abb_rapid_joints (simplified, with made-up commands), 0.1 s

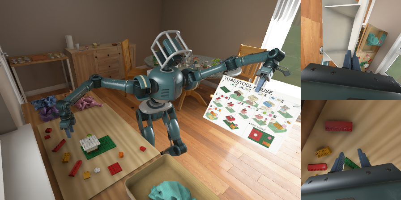R joints 82 128 -91 83 -84 83 -113, 68 -713 98, 0 0 -100, -92 39 0, 41. L joints 132 39 -112 50 138 -99 34, 542 279 430, 13 -48 -87, 24 -83 50, 3. Torso joints 301. Base. Camera 1008 -645 828, -76 41 -50, 45 89 3
T_ROB_R: MoveAbsJ [81.6,128.2,-91.4,82.7,-83.8,82.8,-112.9], v10, fine, tool0;
T_ROB_R: g_MoveTo 41.3;
T_ROB_L: MoveAbsJ [131.6,38.6,-111.6,50.3,138.3,-99.5,34.0], v10, fine, tool0;
T_ROB_L: g_MoveTo 2.8;
Set_torso [301.2];
Set_base [0.0,0.0,0.0];

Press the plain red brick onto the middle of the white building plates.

T_ROB_L: MoveAbsJ [131.7,38.8,-111.5,50.4,138.4,-99.4,34.1], v10, fine, tool0;
T_ROB_L: g_MoveTo 0.0;
Set_base [-0.5,0.0,0.0];
